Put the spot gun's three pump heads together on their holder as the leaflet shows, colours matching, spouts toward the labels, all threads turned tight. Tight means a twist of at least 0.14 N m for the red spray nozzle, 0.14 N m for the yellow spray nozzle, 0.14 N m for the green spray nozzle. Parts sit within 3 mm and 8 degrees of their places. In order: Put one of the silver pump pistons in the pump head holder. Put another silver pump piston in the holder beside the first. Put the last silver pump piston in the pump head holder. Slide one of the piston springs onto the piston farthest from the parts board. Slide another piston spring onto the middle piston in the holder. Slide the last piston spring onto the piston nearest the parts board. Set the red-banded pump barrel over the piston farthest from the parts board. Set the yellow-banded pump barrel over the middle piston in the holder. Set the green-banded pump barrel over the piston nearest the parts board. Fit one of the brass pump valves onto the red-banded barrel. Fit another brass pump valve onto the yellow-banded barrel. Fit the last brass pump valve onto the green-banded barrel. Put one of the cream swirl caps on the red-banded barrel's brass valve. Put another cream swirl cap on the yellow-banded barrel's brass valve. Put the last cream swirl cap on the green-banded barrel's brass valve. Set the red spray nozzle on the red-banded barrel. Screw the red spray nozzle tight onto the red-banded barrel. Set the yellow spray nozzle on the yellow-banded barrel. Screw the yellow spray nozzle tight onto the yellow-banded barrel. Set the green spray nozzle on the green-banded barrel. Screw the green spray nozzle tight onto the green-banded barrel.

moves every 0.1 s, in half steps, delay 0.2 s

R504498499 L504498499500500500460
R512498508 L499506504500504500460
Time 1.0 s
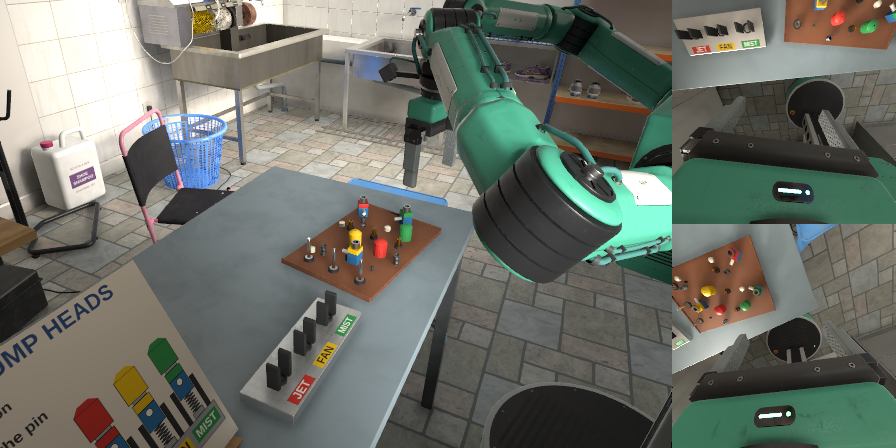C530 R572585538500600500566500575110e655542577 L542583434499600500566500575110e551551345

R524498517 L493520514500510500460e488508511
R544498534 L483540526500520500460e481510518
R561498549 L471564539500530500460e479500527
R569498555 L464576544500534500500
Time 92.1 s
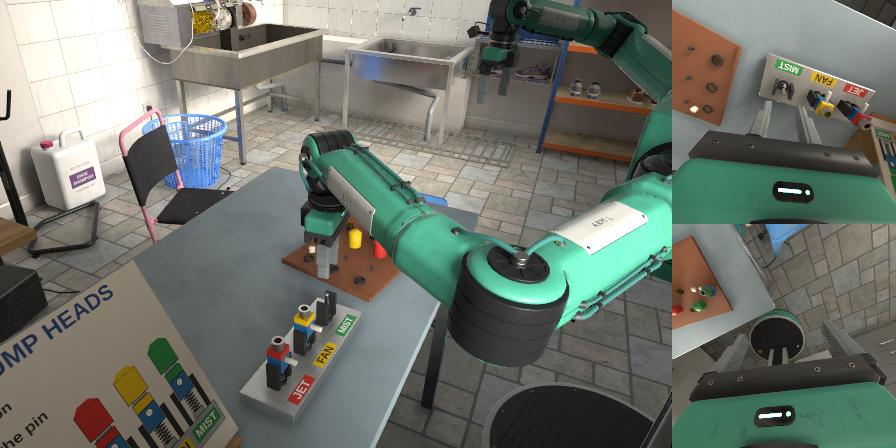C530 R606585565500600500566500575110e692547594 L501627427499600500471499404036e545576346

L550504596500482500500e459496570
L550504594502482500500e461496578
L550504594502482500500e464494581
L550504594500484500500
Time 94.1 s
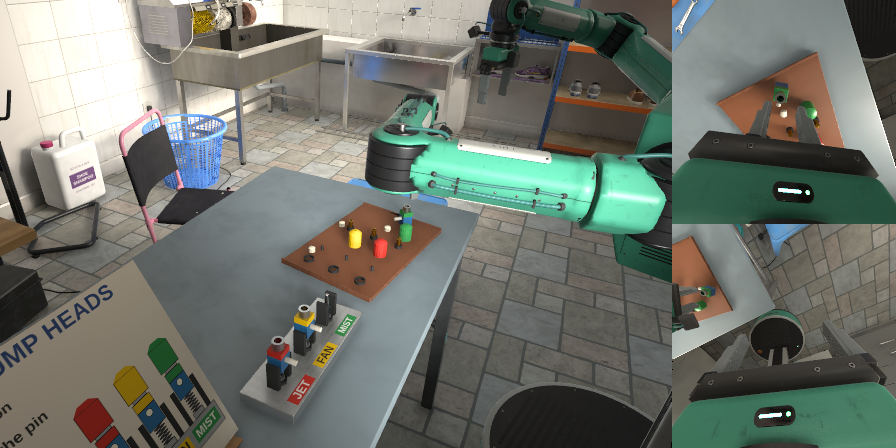C530 R606585566500600500566500575110e692547594 L550638524499600500533500406036e529577435

L502502498
L502498498500498500500
hold
L502498500500500500500
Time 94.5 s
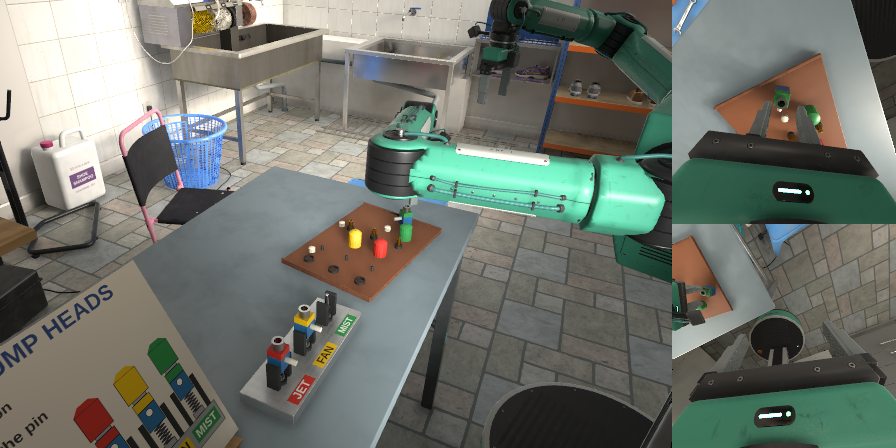C530 R606585565500600500566500575110e692547594 L550641525499600500533500405036e530578435

L502500500
L498512500
L496526501500498500500
L498538500
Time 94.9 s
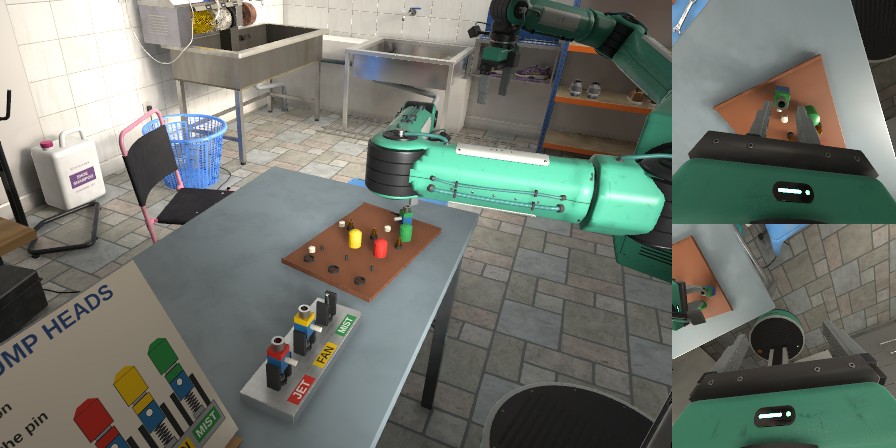C530 R606585565500600500566500575110e692547594 L550641525499600500533500406036e530579435

L500540500
L502532498
L502518498
L502508498e500498502
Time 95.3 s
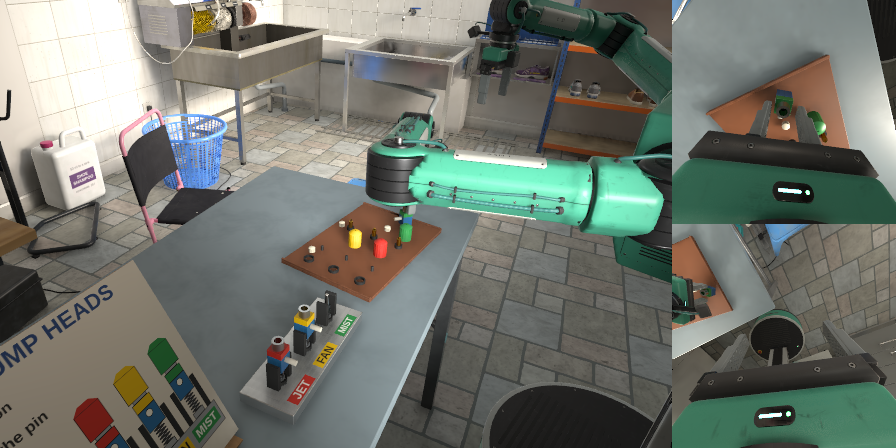C530 R606585566500600500566500575110e692547594 L549650525499600500534500406036e530584436

Le500494502
hold
L500498498500500500485
hold
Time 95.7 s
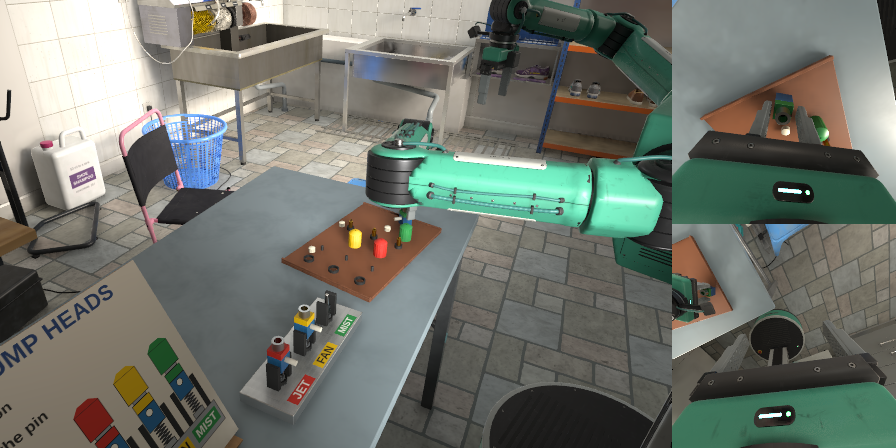C530 R606585565500600500566500575110e692548594 L549652525499600500534500406036e530583436

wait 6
L502500498
L501500496
hold
hold
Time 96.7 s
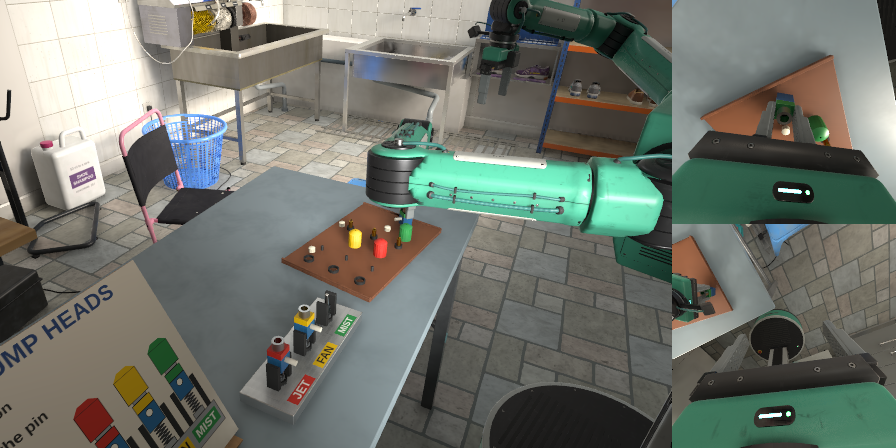C530 R606585565500600500566500575110e692547594 L549652525499600500534500406025e530583436

hold
L500482498
L499462494500498500500
L492438479500492500500
